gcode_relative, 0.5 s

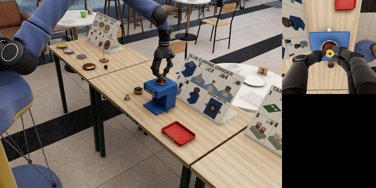R 525 -801 1007, 0 0 -100, -81 59 0, 14, tips 0 -19 176, 15 17 178, -15 18 177. Base. Camera -725 -1130 1683, 79 29 -53, 36 -93 2

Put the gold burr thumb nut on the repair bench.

G91 G1 X0.7 Y2.5 Z0.5 A-0.1 B0.3 C55.5 S0.1
